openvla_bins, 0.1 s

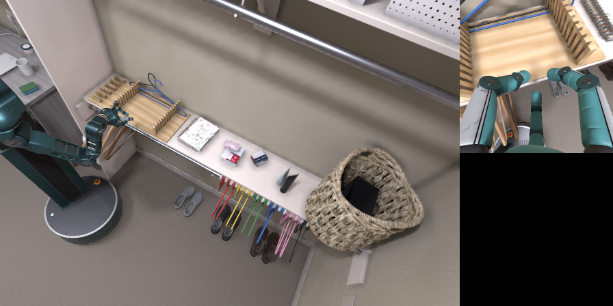R -589 -202 1473, 44 -7 90, 31 95 -7, 33, tips 0 -20 153, 24 14 152, -23 14 153. Base. Camera 2320, 14 -54 -83

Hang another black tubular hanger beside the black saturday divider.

131 111 130 130 126 137 57 128 128 128 128 128 128 128 128 128 128 128 128
